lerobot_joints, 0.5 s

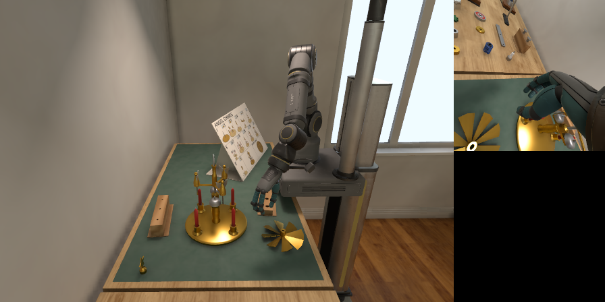R joints -43 14 27 123 -67 26 88, 262 385 958, 0 0 -100, 80 60 0, 29, tips 12 19 104, 20 61 106, 5 60 105. Torso joints 574. Base. Camera 364 1015 1414, 1 -92 -40, -100 -1 -1
{"j1.pos": -42.7, "j2.pos": 14.0, "j3.pos": 26.9, "j4.pos": 122.6, "j5.pos": -67.5, "j6.pos": 26.0, "j7.pos": 87.9, "grip.pos": 36, "thumb_x.pos": 12.2, "thumb_y.pos": 18.8, "thumb_z.pos": 104.1, "index_x.pos": 20.4, "index_y.pos": 61.0, "index_z.pos": 105.6, "middle_x.pos": 4.9, "middle_y.pos": 60.4, "middle_z.pos": 105.3, "t1.pos": 573.8, "forward.pos": 0.0, "left.pos": 0.0, "turn_left.pos": 0.0}

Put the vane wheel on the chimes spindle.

{"j1.pos": -51.4, "j2.pos": 16.7, "j3.pos": 28.2, "j4.pos": 137.7, "j5.pos": -93.4, "j6.pos": 32.5, "j7.pos": 129.7, "grip.pos": 37, "thumb_x.pos": 12.4, "thumb_y.pos": 18.6, "thumb_z.pos": 104.1, "index_x.pos": 20.4, "index_y.pos": 61.4, "index_z.pos": 105.5, "middle_x.pos": 4.9, "middle_y.pos": 60.5, "middle_z.pos": 105.3, "t1.pos": 573.9, "forward.pos": -0.1, "left.pos": 0.1, "turn_left.pos": 0.0}
